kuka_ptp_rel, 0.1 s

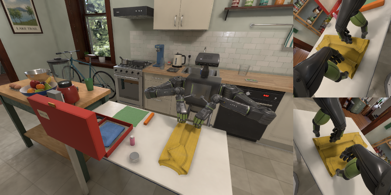R joints 73 38 -66 131 58 -85 51, 394 -51 855, 1 1 -100, 82 57 1, 38, tips 15 20 124, 21 73 125, 4 73 125, -12 74 121, -28 76 109. L joints 81 44 -76 134 60 -79 58, 386 66 853, 1 -1 -100, -85 53 -1, 38, tips 15 -20 124, 21 -73 125, 4 -73 125, -13 -74 122, -28 -76 109. Torso joints 270. Base. Camera 1257 132 1469, -77 -45 -45, -51 86 1

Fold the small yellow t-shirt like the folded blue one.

R: PTP_REL {A1 0.06, A2 0.35, A3 -1.12, A4 0.72, A5 -0.69, A6 0.53, A7 0.86}
R: GRIP(37.8)
L: PTP_REL {A1 -0.53, A2 0.10, A3 -0.35, A4 0.04, A5 -0.76, A6 0.31, A7 0.02}
L: GRIP(38.4)
